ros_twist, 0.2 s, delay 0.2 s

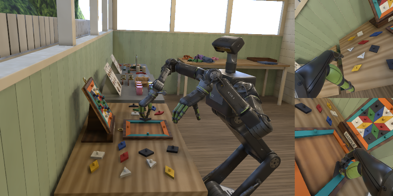R 495 -199 67, 0 1 -100, 95 32 0, 6, tips 15 36 124, 24 57 125, 6 56 125, -10 43 56, -22 42 51. L 453 379 259, 0 0 -100, -100 0 0, 96, tips 15 12 123, 21 -106 124, 4 -106 125, -13 -107 122, -28 -104 102. Base. Camera 915 1416 666, -25 -93 -27, -97 25 3

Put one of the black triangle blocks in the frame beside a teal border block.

right_twist: {linear: {x: -0.003, y: 0.001, z: -0.012}, angular: {x: 0.00, y: 0.00, z: 0.00}}
right_gripper: {position: 0.000}
right_thumb: {thumb_x: 0.000, thumb_y: 0.000, thumb_z: 0.000}
right_index: {index_x: 0.000, index_y: 0.000, index_z: 0.000}
right_middle: {middle_x: 0.000, middle_y: 0.000, middle_z: 0.000}
right_ring: {ring_x: 0.000, ring_y: 0.000, ring_z: 0.000}
right_little: {little_x: 0.000, little_y: 0.000, little_z: 0.000}
left_twist: {linear: {x: 0.000, y: 0.000, z: 0.000}, angular: {x: 0.00, y: 0.00, z: 0.00}}
left_gripper: {position: 0.096}
left_thumb: {thumb_x: 0.000, thumb_y: 0.000, thumb_z: 0.000}
left_index: {index_x: 0.000, index_y: 0.000, index_z: 0.000}
left_middle: {middle_x: 0.000, middle_y: 0.000, middle_z: 0.000}
left_ring: {ring_x: 0.000, ring_y: 0.000, ring_z: 0.000}
left_little: {little_x: 0.000, little_y: 0.000, little_z: 0.000}
cmd_vel: {linear: {x: 0.000, y: 0.000}, angular: {z: 0.00}}
